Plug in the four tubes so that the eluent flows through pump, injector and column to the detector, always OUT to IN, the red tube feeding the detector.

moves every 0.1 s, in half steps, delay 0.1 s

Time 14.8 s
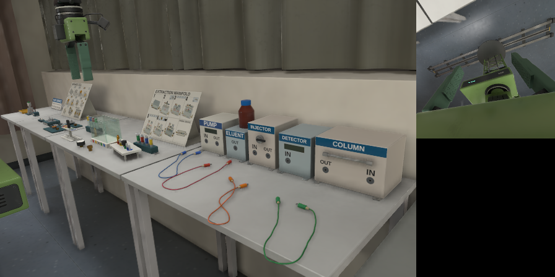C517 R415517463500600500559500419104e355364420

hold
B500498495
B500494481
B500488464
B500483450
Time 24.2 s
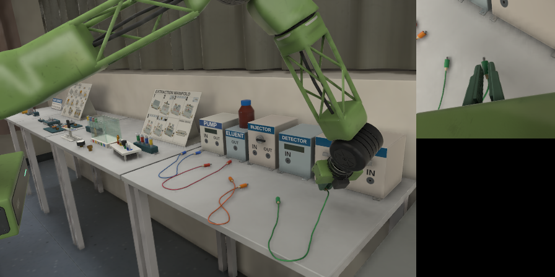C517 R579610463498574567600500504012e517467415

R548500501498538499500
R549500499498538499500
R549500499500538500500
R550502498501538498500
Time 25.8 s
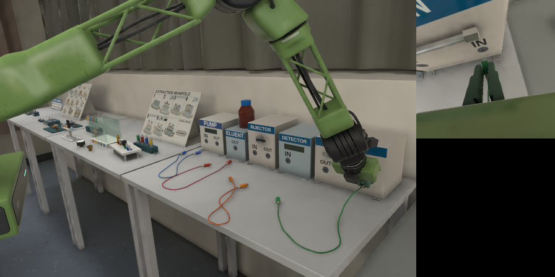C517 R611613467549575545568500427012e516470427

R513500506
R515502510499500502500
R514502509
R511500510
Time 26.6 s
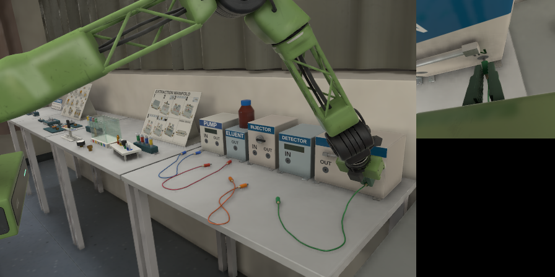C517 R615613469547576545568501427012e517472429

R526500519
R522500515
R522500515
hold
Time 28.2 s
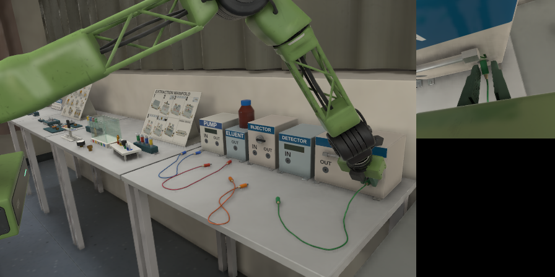C517 R617613470548575545568500427023e517473429

R480476486
R454468480499492502500
R421472484496480503500
R397484492496472503500
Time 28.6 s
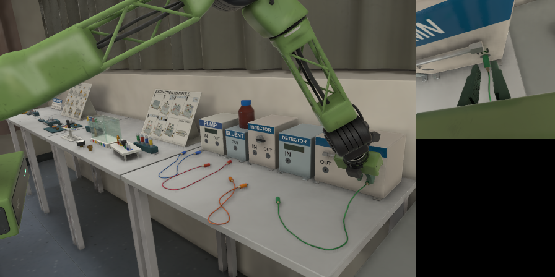C517 R611608468547575546570500429023e515467427

R386502500496468503500
R384514506496466505500
R382516509496466505500
R382514509496468505500
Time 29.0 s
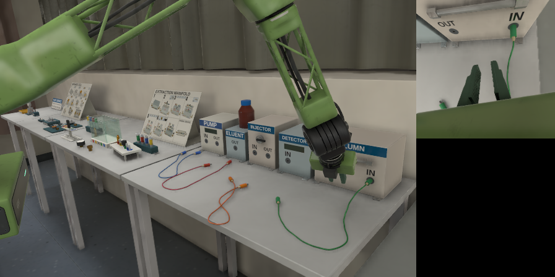C517 R588608467534578553584499446023e511457425

R383514508494466504500
R385514508494466504500
R386514505496468505500
R404514505496474505500
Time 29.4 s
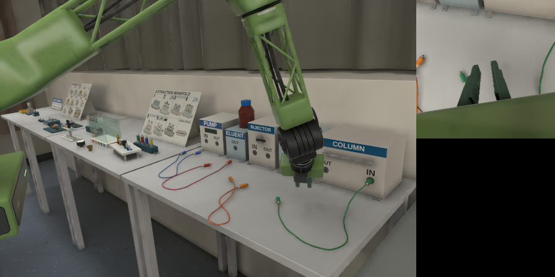C517 R562610469520580556595499468023e508452426

R431510504496482503500
R459506502499488502500
R482502500
hold
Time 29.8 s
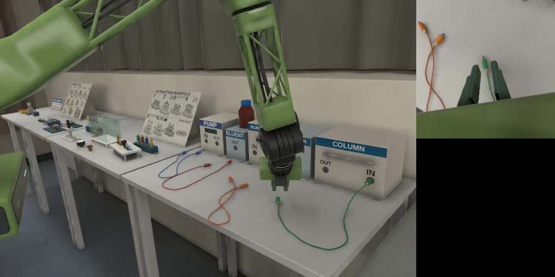C517 R546612470510582557598500482023e506450427

hold
hold
hold
R500514504
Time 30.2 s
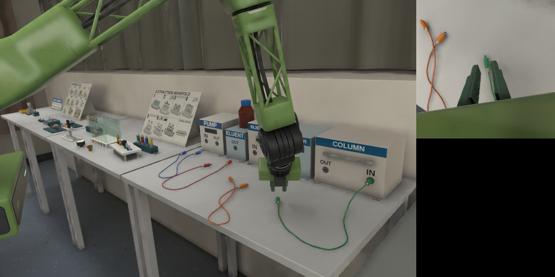C517 R546612470510582557599500483023e506450427

R502528510
R504542515
R502548514498502499500
R502540510
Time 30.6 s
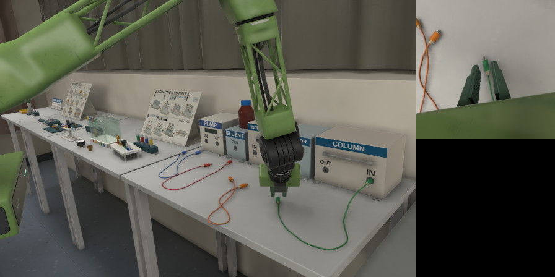C517 R546619472510582557599500483023e509455429

R501526507500500500500
R501512503
R500506500
hold
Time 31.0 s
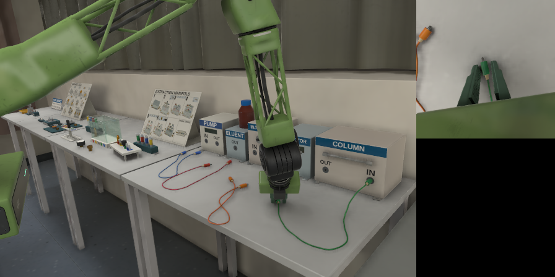C517 R547624473510582556599500483023e511461432

R500502500500500500477
hold
hold
hold
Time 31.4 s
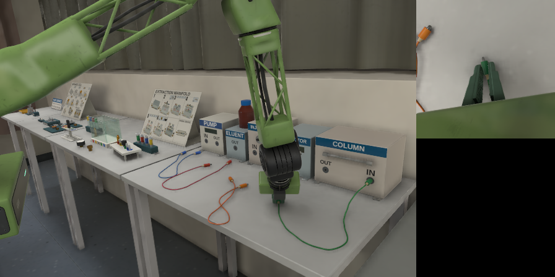C517 R547625473510582556599500483013e511461432

hold
hold
hold
hold
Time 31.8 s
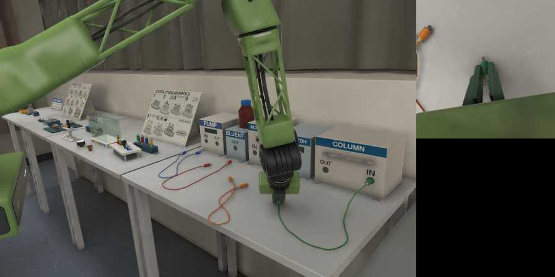C517 R547625473510582556599500483012e511461432

R500478500500502500500
R501454503500506500500
R498436521500514500500
R497434547500522500500
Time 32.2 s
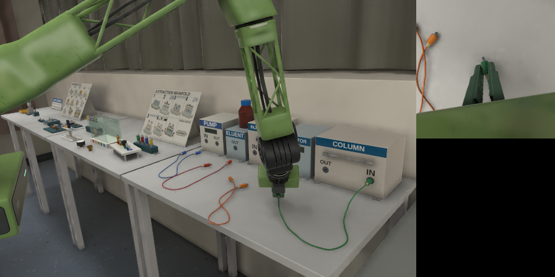C517 R547618474512582556598500479012e509456432

R490454575500526500500
R486482593500526500500
R488500603500526500500
R488500603500526500500
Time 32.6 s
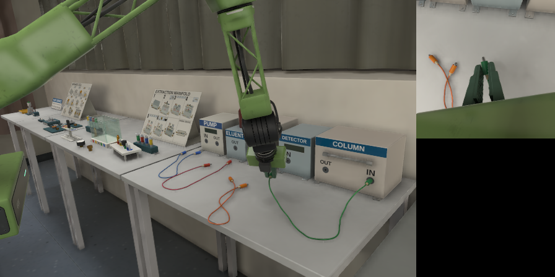C517 R544610492522582553592500461012e500447445

R487498600501526498500
R485500599499526497500
R485502599498526499500
R489502599500528500500
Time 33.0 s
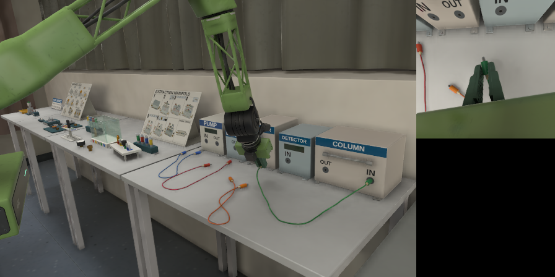C517 R541610514533582547582499443012e492447466

R505508594500526500500
R519514585500522500500
R524514561501516498500
R524512534501510498500
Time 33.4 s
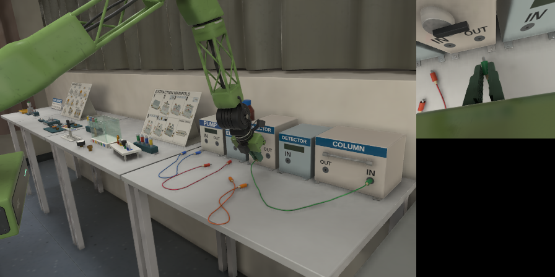C517 R543612534541582540570500429012e484451484

R515506514
R507502504
hold
hold
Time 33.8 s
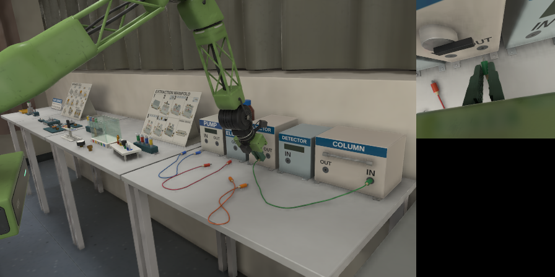C517 R546614537542582539568500427012e484455488

R507500504
R513498506
R514500507
R514500509
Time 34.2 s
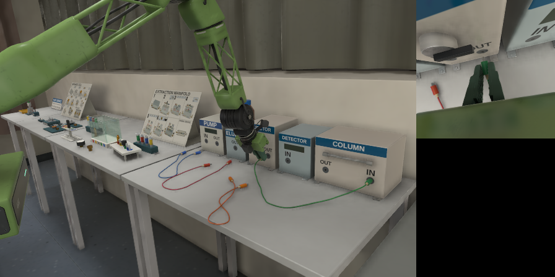C517 R548613538542582539568500427012e484455487

R513500511
R513500511
R511500510
R515500514
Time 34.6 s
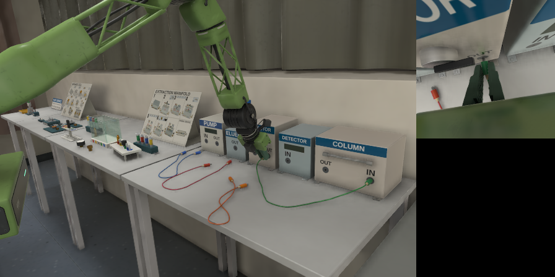C517 R549613540542582538568500427012e484456488

R520500519
R521500517
R521500517
hold
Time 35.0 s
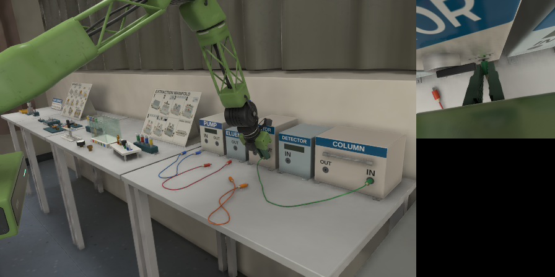C517 R550613540540584537569500427012e484456488

hold
R523500520
R527500522
R527502522
R525500521
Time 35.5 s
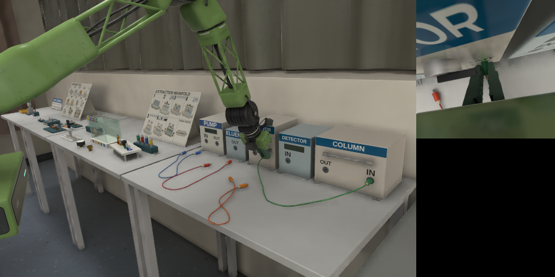C517 R551613541540584537568500427012e484457488

hold
hold
R514500511
R505500503
R503500499
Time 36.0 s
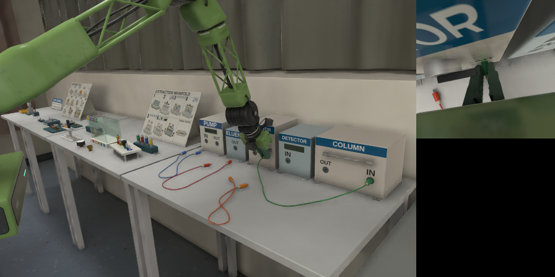C517 R551613541540584537568500427012e484457488

R501500498504500497500
hold
hold
R499500497500500500511
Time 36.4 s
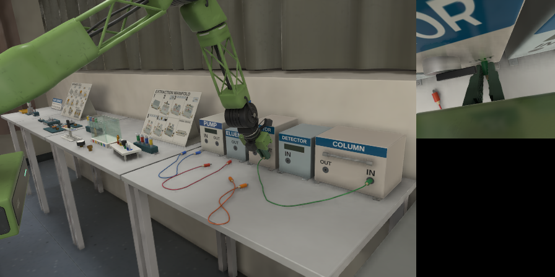C517 R551613541542582539568500427012e485457488

hold
hold
hold
R495492496
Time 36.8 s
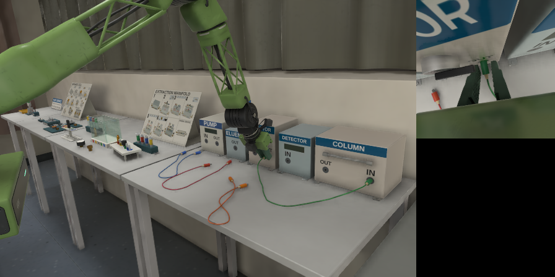C517 R551613541542582539568500427023e485457488

R488478488
R473468469500504500500
R455468447500510500500
R445480431500516500500
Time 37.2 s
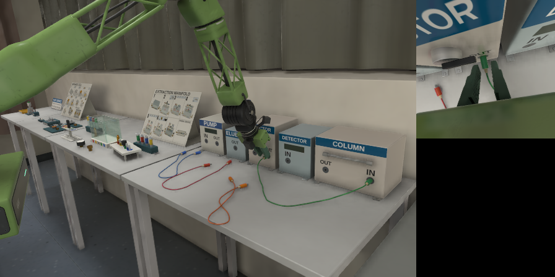C517 R548609537542582539567500426023e483452486

R442500423500518500500
R442516418500518500500
R442518418500520500500
R443516421499520502500
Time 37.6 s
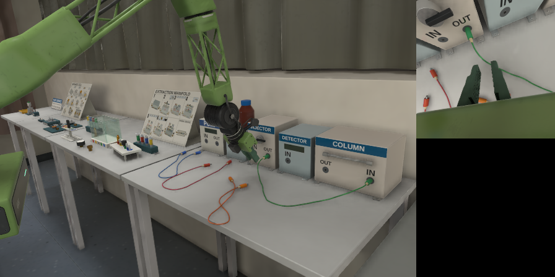C517 R535608521547582533557500418023e480445482

R446516425499518502500
R455516436498514499500
R468512456498510499500
R483506476
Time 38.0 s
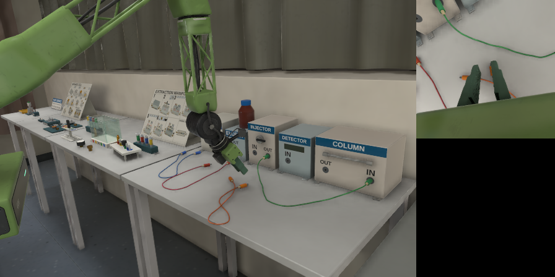C517 R523612504551582526546500411023e481445481

R494502490
hold
hold
hold
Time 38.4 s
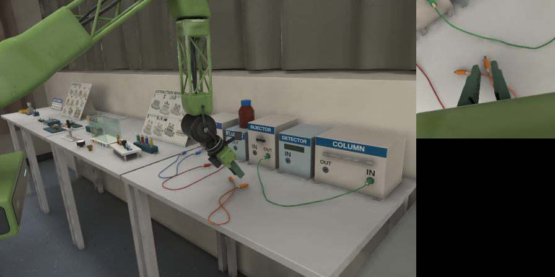C517 R521613501552582525544500410023e482445481

R504512502
R507528504
R513542506500502500500
R513546506
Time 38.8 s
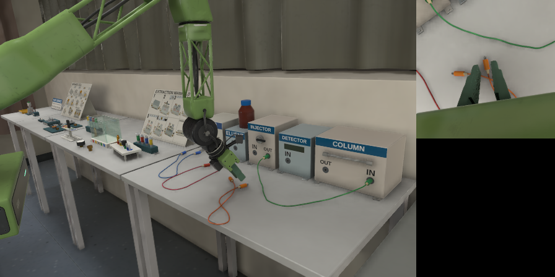C517 R522617501552582525544500410023e483448482

R508538506
R505526503
R504512502
R500506500
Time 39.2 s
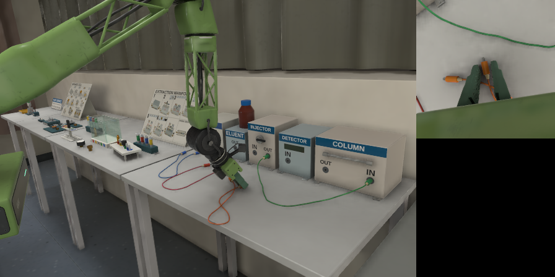C517 R524624502552582525543500410023e487456484

hold
hold
R500502500500500500477
hold
hold
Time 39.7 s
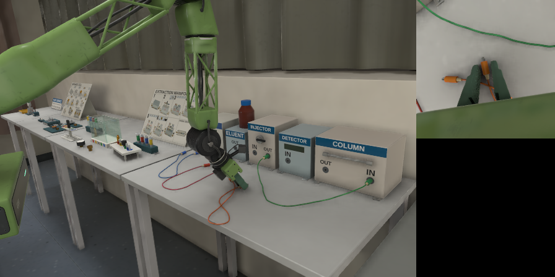C517 R524624503552582525543500410023e487457484

hold
hold
hold
hold
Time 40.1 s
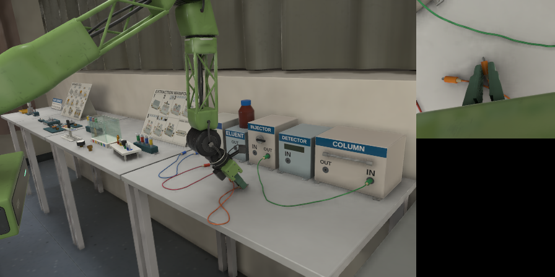C517 R524625503552582525543500410012e487457484

hold
R500480500
R501458503500496500500
R499432511500492500500
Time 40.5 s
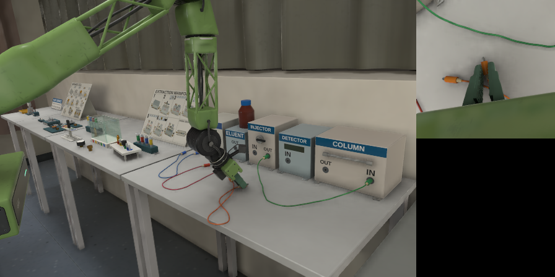C517 R524623503552582525543500410012e487456484

R504420524502488501500
R507438554499486502500
R511468583499484502500
R512492599500484500500
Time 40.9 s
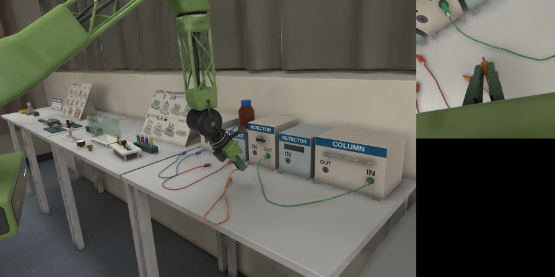C517 R525608509549582529551500414012e479442481

R514496600501486498500
R513500602501486498500
R515506601502484501500
R523516589502484501500
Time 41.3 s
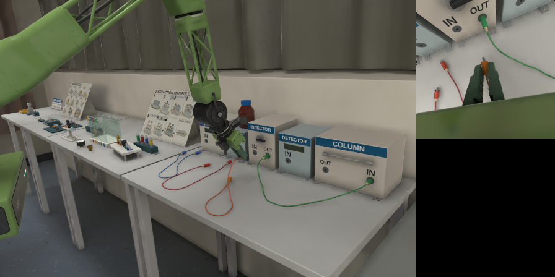C517 R528607531546582534560499420012e474444490

R529524574500486500500
R526528551
R520522528501496498500
R511512510
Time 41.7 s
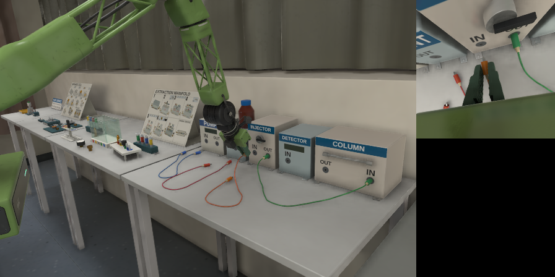C517 R533612548542582538567500426012e475452497

hold
hold
hold
hold
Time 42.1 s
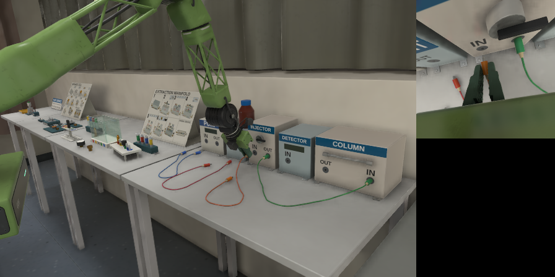C517 R535613549542582539568500427012e476454497

R505500503
R513500506
R515500510
R513500511
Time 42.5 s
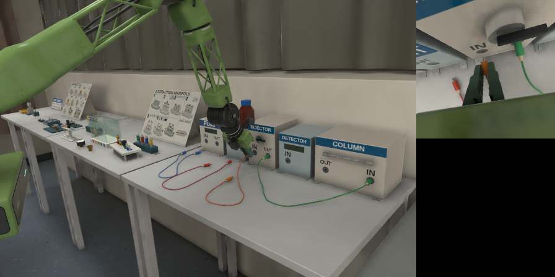C517 R536613550542582539568500427012e476454497

R511500510
R511500510
R509500509
R513500511502500501500
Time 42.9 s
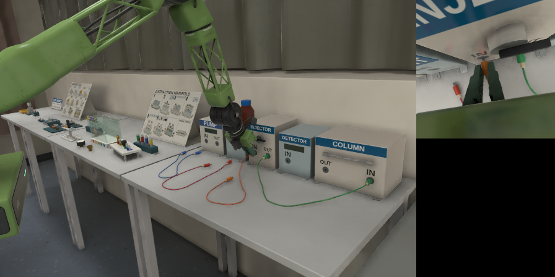C517 R538613552542582539568500427012e476456498

R517500515
R521500517
R523500518
R525500521
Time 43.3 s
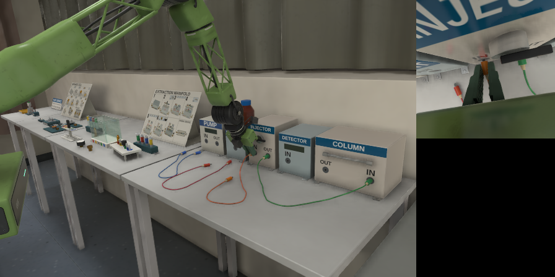C517 R539613553540583538569501427012e477456498

R530502526
R529502523
R527500522
hold
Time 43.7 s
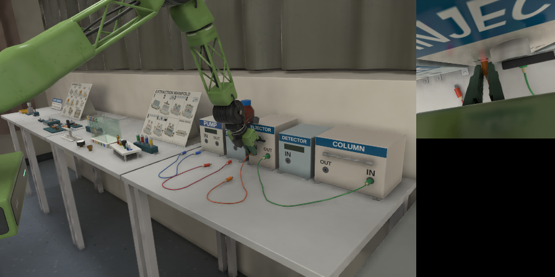C517 R540613553539584538568501427012e477456498

hold
R516500512
R505500503
R503500499
R501500498
